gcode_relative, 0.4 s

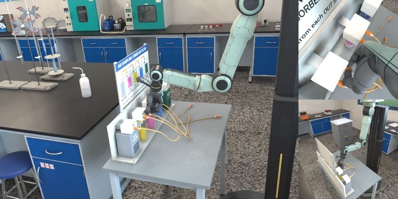R 591 136 163, 16 54 -83, 10 -84 -53, 1, tips 22 41 129, 24 68 131, 8 55 76, -13 52 67. Base. Camera -85 1458 895, 41 -82 -39, -91 -41 -9

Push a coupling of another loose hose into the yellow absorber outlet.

G91 G1 X0.0 Y0.0 Z0.0 A0.0 B0.0 C0.0 S5.5
M100 (thumb) -0.2 -4.8 -1.0
M100 (index) -0.7 5.7 0.3
M100 (base) -0.3 0.0 0.0
